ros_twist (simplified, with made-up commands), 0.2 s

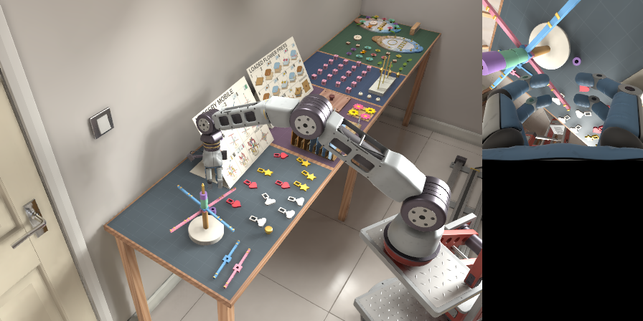R 726 -532 938, 9 24 -97, -29 -92 -26, 35, tips 18 -25 130, 18 25 130, -18 25 131, -18 -25 130. Base. Camera 1164 559 2047, -34 -68 -64, -89 45 0

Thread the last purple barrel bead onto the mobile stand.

twist: {linear: {x: 0.008, y: -0.024, z: -0.098}, angular: {x: 0.38, y: 0.18, z: -1.46}}
gripper: {position: 0.035}
thumb: {thumb_x: 0.000, thumb_y: 0.000, thumb_z: 0.000}
index: {index_x: 0.000, index_y: 0.000, index_z: 0.000}
middle: {middle_x: 0.000, middle_y: 0.000, middle_z: 0.000}
ring: {ring_x: 0.000, ring_y: 0.000, ring_z: 0.000}
cmd_vel: {linear: {x: 0.000, y: 0.000}, angular: {z: 0.00}}
